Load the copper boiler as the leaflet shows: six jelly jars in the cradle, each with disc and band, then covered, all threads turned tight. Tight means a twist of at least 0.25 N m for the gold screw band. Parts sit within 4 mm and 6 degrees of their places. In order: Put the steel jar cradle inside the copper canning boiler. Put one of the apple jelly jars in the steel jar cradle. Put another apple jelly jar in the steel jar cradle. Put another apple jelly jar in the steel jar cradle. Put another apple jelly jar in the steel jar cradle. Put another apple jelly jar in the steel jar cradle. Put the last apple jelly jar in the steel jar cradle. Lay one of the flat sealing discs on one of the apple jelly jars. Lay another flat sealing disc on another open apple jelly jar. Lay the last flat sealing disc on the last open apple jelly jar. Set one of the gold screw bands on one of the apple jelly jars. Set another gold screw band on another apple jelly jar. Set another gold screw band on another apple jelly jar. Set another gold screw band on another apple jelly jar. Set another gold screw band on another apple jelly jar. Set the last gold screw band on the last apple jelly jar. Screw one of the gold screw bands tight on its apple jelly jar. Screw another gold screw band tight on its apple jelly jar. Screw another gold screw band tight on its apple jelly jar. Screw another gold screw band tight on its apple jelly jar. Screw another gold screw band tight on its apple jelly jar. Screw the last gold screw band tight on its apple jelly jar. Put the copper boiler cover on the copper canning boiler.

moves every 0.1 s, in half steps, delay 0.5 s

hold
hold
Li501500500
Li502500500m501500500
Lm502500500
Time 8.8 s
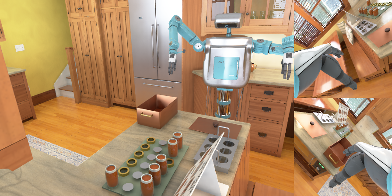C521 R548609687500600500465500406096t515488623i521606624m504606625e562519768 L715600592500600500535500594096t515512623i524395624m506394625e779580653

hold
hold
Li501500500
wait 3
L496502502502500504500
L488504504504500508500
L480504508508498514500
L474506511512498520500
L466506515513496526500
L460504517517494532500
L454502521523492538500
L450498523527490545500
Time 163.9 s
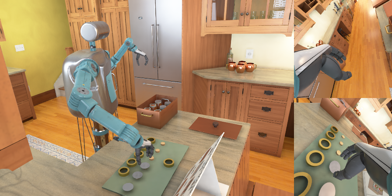C521 R491667480500600500563500578057t515511625i524583626m507583626e422586485 L484602737500600500401500485044t515482624i524424625m506424626e410604747

hold
Rt500503500i500497500m500497500
Rt500505500i500495500m500495500
Ri500495500m500495500
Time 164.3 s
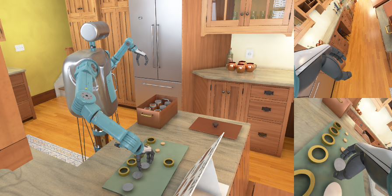C521 R491676480500600500562500578057t515511625i524583626m507583626e424592487 L484602737500600500401500485044t515482624i524424625m506424626e410604747

Rt500502500i500499500m500499500
Rt500502500i500499500m500499500
hold
Rm500499500
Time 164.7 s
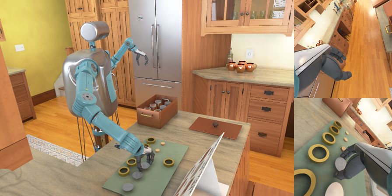C521 R491677481500600500563500578054t515513625i524581626m507582626e425593487 L484602737500600500401500485044t515482624i524424625m506424626e410604747

Rt500502500i500499500m500498500
Rt500501500
hold
hold
R500488500
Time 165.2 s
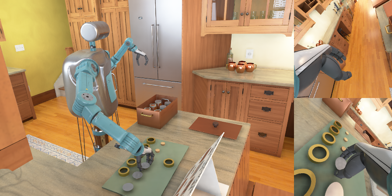C521 R491677480500600500563500578046t515517625i524578626m507578626e425593487 L484602737500600500401500485044t515482624i524424625m506424626e410604747

R500476500
R500472500
R500476500
hold
R500496500
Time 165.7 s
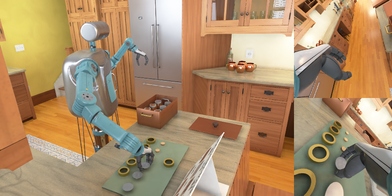C521 R491677481500600500563500578044t515517625i524577626m507577625e425593487 L484602737500600500401500485044t515482624i524424625m506424626e410604747

hold
hold
R508488522500490500500
R515478546500482500500
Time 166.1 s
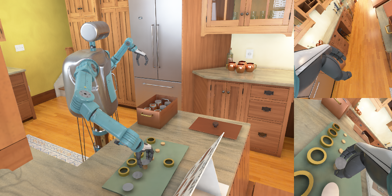C521 R491671480500600500563500578044t515517625i524577626m507577625e423589486 L484602737500600500401500485044t515482624i524424625m506424626e410604747

R523466568500474500500
R526460585502468500500
R528456595502466500500
R528458599502466500500
R526458599502470500500
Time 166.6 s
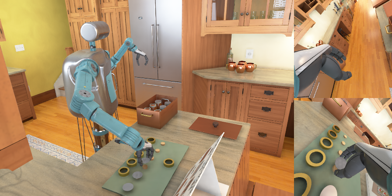C521 R492670483500600500559500581044t515517625i524577626m507577625e423588486 L484602737500600500401500485044t515482624i524424625m506424626e410604747

R526460601502472500500e534508511
R524462600502476500500
R522464602502478500500
R520468602502482500500
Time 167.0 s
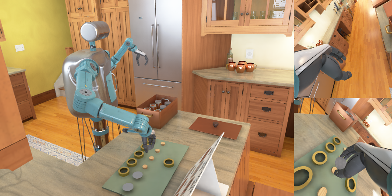C521 R498660504500600500537500593044t515517625i524577626m507577625e427588486 L484602737500600500401500485044t515482624i524424625m506424626e410604747

R520468602502486500500
R518470604502490500500
R514472606
R512476608502500500500
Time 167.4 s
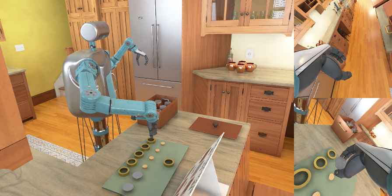C521 R503653522500600501521499598044t515517625i524577626m507577625e432589488 L484602737500600500401500485044t515482624i524424625m506424626e410603747

R510480608502504500500
R508484608502508500500e541512529
R506484608502514498500
R502488608502520498500
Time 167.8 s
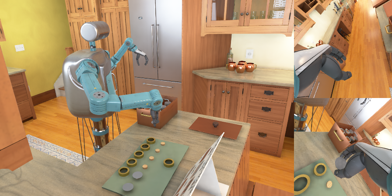C521 R507647544500600502512498599044t515517625i524577626m507577625e441594493 L484602737500600500401500485044t515482624i524424625m506424626e410604747

R498492610504526498500
R496498608504532500500
R494502602502536500500
R492504594500536500500
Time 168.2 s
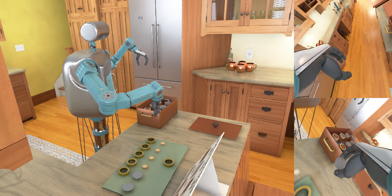C521 R509643567500600502516498599044t515517625i524577626m507577625e450597499 L484602737500600500401500485044t515482624i524424625m506424626e410604747

R490506586502538500500
R488508578502538500500
R487508574502538498500
R489510572502538498500
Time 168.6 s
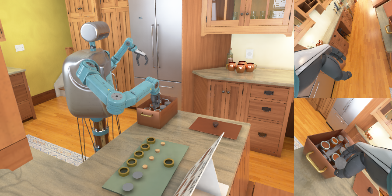C521 R509642590501600503535496594044t515517625i524577626m507577625e458601507 L484602737500600500401500485044t515482624i524424625m506424626e410604748

R489510572502538500500
R489508570500538500500
R491508566500536500500
R493506554500528498500
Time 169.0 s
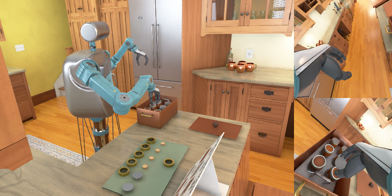C521 R507643609502600504562496579044t515517625i524577626m507577625e466609522 L484602737500600500401500485044t515482624i524424625m506424626e410604748

R493504538500520498500
R496502518
hold
R500500500500500500500
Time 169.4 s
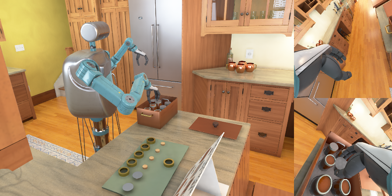C521 R505645622503600504579495562044t515517625i524577626m507577625e468615534 L484602737500600500401500485044t515482624i524424625m506424626e410604748

hold
hold
R502524500502500500500
R502544500
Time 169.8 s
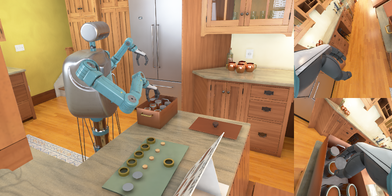C521 R504646629504600503586495552044t515517625i524577626m507577625e469618545 L484602737500600500401500485044t515482624i524424625m506424626e410604747

R500548498502500500500e484512490
R500538500
R500528500
R498522500
R500512500
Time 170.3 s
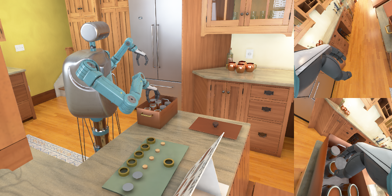C521 R504649629504600504586494551044t515517625i524577626m507577625e469619544 L484602737500600500401500485044t515482624i524424625m506424626e410604747

Ri500499500
hold
Rt500500499
hold
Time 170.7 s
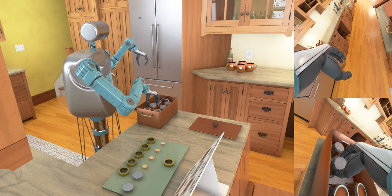C521 R504656629504600505586494551045t515517625i524577626m507577626e466621543 L484602737500600500401500485044t515482624i524424625m506424626e410604747

Rt500494500i500505500m499504500
Rt500494500m499505499
Rt500496500
Rm500501500
R500486500
R500462498
R498440484t500499500i500501500m500501500
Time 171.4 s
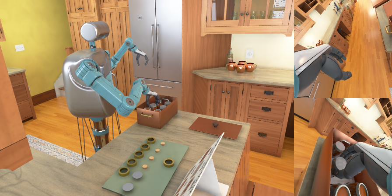C521 R504657629504600505586494551050t515514624i524579626m506579626e465622543 L484602737500600500401500485044t515482624i524424625m506424626e410604747

R495430460
R493438432500500502500
R490460410
R486478396e472474401
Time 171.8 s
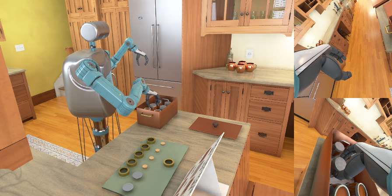C521 R504655629504600505586494551054t515512624i524582626m506581625e466621543 L484602737500600500401500485044t515482624i524424625m506424626e410604747

R486484392498500502500
R486484392
R486484392
R486486392
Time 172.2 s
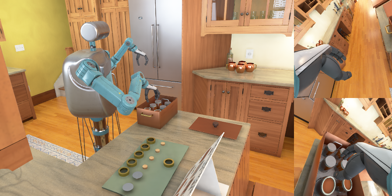C521 R503641616504600505586494551056t515511624i524582626m506582625e466616532 L484602737500600500401500486044t515482624i524424625m506424626e410604747

R488488392498500502500
R488490394
R486492394498500502500
R486496392
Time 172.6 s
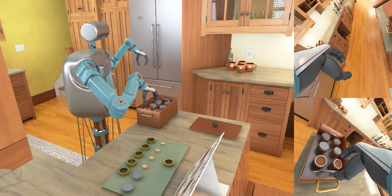C521 R500638593503600504586495551056t515511624i524582626m506582625e456609511 L484602737500600500401500486044t515482624i524424625m506424626e410604747

R488500390
R488506390
R488510392498500502500
R488512394
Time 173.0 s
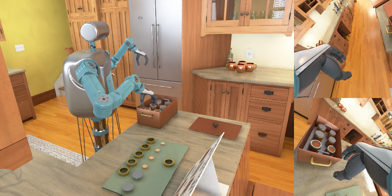C521 R497636574503600504586496552056t515511624i524582626m506582625e444600497 L484602737500600500401500486044t515482624i524424625m506424626e410604747

R486516394
R486522392
R488526394
R488528396e476474504
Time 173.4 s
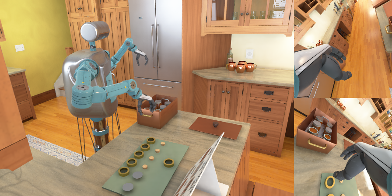C521 R493636548502600503585497552056t515511624i524582626m506582625e421577484 L484602737500600500401500485044t515482624i524424625m506424626e410604747

R488532396498500502500e480490502
R488536396e484502500
R486540398
R486540400498500500500
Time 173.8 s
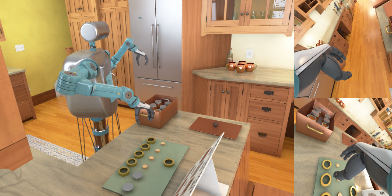C521 R491640528502600503586497552056t515511624i524582626m506582625e412565483 L484602737500600500401500485044t515482624i524424625m506424626e410604747

R488540400
R488540400
R488540402498500502500
R488540402
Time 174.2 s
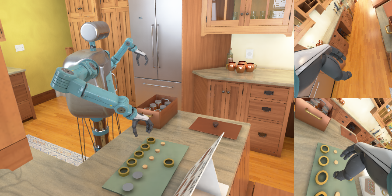C521 R488647506501600502586498551056t515511624i524582626m506582625e408562484 L484602737500600500401500485044t515482624i524424625m506424626e410604747

R488538404
R490532418
R491524438496500500500
R495516460
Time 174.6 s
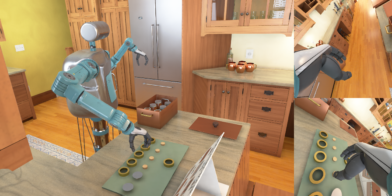C521 R485655485501600502586499551056t515511624i524582626m506582625e408567483 L484602737500600500401500485044t515482624i524424625m506424626e410604747

hold
hold
hold
R500500500500500500500
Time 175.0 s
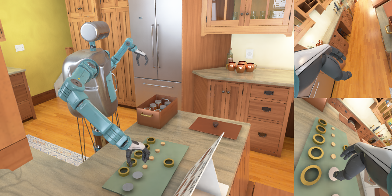C521 R483663467500600501586499551056t515511624i524582626m506582625e414574483 L484602737500600500401500485044t515482624i524424625m506424626e410604747

hold
hold
R500518500
R500536500
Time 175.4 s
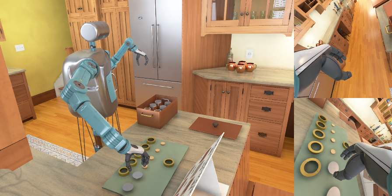C521 R482664463500600500586500551056t515511624i524582626m506582625e417576483 L484602737500600500401500485044t515482624i524424625m506424626e410604747

R500546498
R500546498
R498540500
R498532500
R500520500
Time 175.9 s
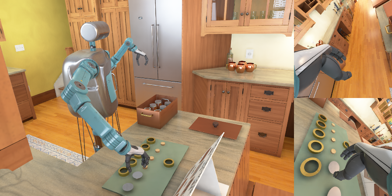C521 R482666463500600500586500551056t515511624i524582626m506582625e417577483 L484602737500600500401500485044t515482624i524424625m506424626e410604747

hold
R500500500
Rt500503500i500497500m500497500
Rt500506500i500495500m500495500
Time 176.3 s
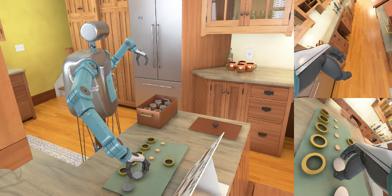C521 R482675463500600500586500551056t515511624i524582626m506582625e421583485 L484602737500600500401500485044t515482624i524424625m506424626e410604747

Ri500495500
Rt500502500i500499500m500499500
Rt500502500i500499500m500499500
hold
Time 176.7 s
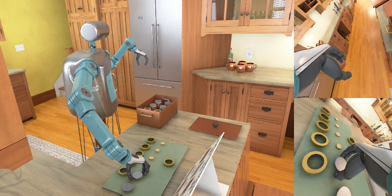C521 R482677463500600500586500551056t515511624i524582626m506582625e422585485 L484602737500600500401500485044t515482624i524424625m506424626e410604747

hold
Ri500498500
Rt500499500i500499500
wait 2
R500488500
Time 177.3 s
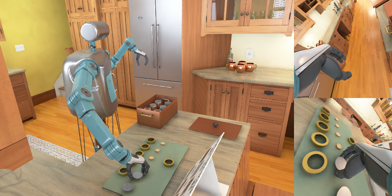C521 R482677463500600500586500551045t515517624i524578626m506577625e422585485 L484602737500600500401500485044t515482624i524424625m506424626e410604747

R500476500
R500472500
R502478500
R502486500
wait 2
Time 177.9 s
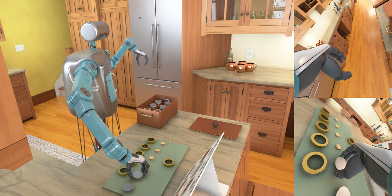C521 R482674463500600500586500551045t515517624i524577626m506577625e421583484 L484602737500600500401500485044t515482624i524424625m506424626e410604747

hold
R504486520500496500500
R507470542500490500500
R513452564500484500500t500501500
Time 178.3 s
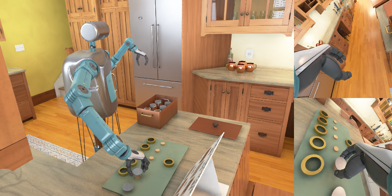C521 R482671463500600500586500551045t515517624i524577626m506577625e420581484 L484602737500600500401500485044t515482624i524424625m506424626e410604747

R516442580500480500500
R518436588500480500500
R518438590502478500500
R520440592502478500500
R520444594502478500500
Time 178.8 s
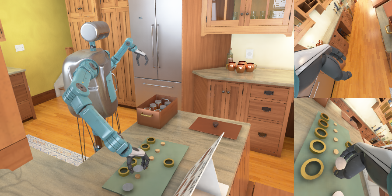C521 R483668467500600500584500554045t515517624i524577626m506577625e418578483 L484602737500600500401500485044t515482624i524424625m506424626e410604747

R520448596502478500500
R520452598502476500500
R522458600502476500500
R522464602502476500500
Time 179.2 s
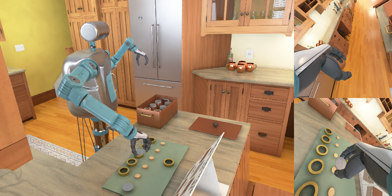C521 R487656485500600499575500566045t515517624i524577626m506577625e413570483 L484602737500600500401500485044t515482624i524424625m506424626e410604747

R522468604502474500500
R522472606502474498500
R522478606502474498500
R522484608502474500500
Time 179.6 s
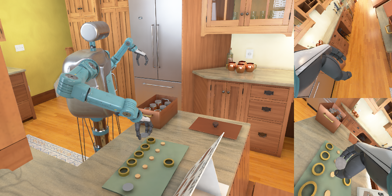C521 R491645505500600500563500577045t515517624i524577626m506577625e413569483 L484602737500600500401500485044t515482624i524424625m506424626e410604747

R522490608502474500500
R522494608502476500500
R522500608500474500500
R522506608500474500500
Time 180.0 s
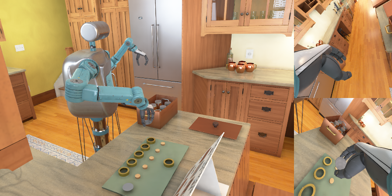C521 R496638527501600500548499588045t515517624i524577626m506577625e420575484 L484602737500600500401500485044t515482624i524424625m506424626e410604747

R524512608502474498500
R524516608502476498500
R522520606500476500500
R520524606500476500500
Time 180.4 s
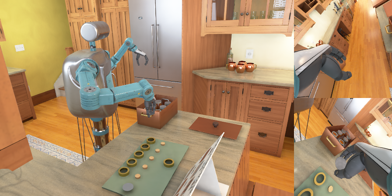C521 R501635550501600502531498595045t515517624i524577626m506577625e435587488 L484602737500600500401500485044t515482624i524424625m506424626e410604747

R520528602502476498500
R520530594502478498500
R517524574502482498500
R511518552500488498500
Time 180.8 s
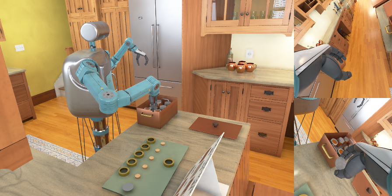C521 R507638575501600502511498599045t515517624i524577626m506577625e457599505 L484602737500600500401500485044t515482624i524424625m506424626e410604747

R503510526500494500500
hold
R500500500
hold
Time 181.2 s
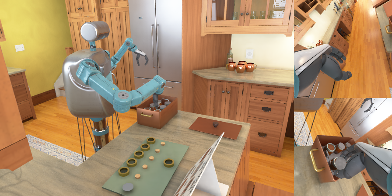C521 R511643594500600502496498600045t515517624i524577626m506577625e466603518 L484602737500600500401500485044t515482624i524424625m506424626e410604747

hold
R500522500500500498500
R500544500
R500550500e494514504
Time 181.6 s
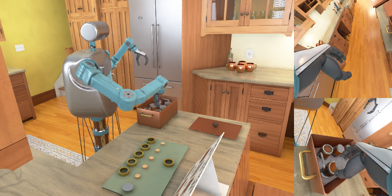C521 R512645601500600502490498599045t515517624i524577626m506577625e470605524 L484602737500600500401500485044t515482624i524424625m506424626e410604747

R500540500
R500528500
R500518500
R500510500
hold
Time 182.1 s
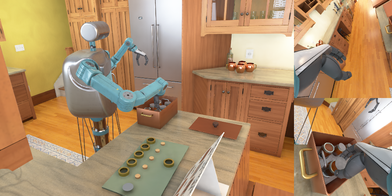C521 R512650601501600503490498599045t515517624i524577626m506577625e469607525 L484602737500600500401500485044t515482624i524424625m506424626e410604747

hold
hold
Re498508504
R500500502e492524512
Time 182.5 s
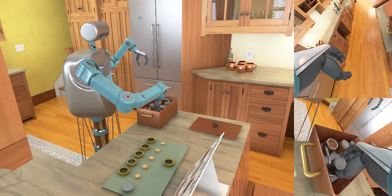C521 R512656601501600503490498599045t515517624i524577626m506577625e468608525 L484602737500600500401500485044t515482624i524424625m506424626e410604747

R500500502m501499500e486538520
Rt500500501e482542526
Re481540528
Re483536528
Rt500501500
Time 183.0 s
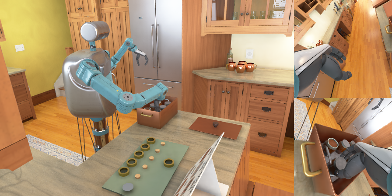C521 R512657601501600502490498599045t515517624i524577626m506577625e468609525 L484602737500600500401500485044t515482624i524424625m506424626e410604747

Re496510510
Rt500501499m499499500
hold
hold
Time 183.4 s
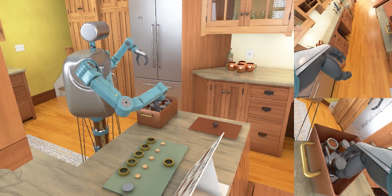C521 R512657601501600503490497599046t515516625i524577626m507577625e463619532 L484602737500600500401500485044t515482624i524424625m506424626e410604747

hold
Rt500495500i500505500m500504500
Rm500505500
hold
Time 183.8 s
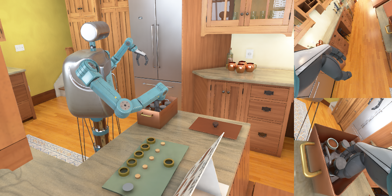C521 R512657601501600503490497599045t515517625i524577626m507577625e463620533 L484602737500600500401500485044t515482624i524424625m506424626e410604747

hold
R500488498
R500464498
R498438490500502500500t500499500i500501500m500501500
R495418474500508500500
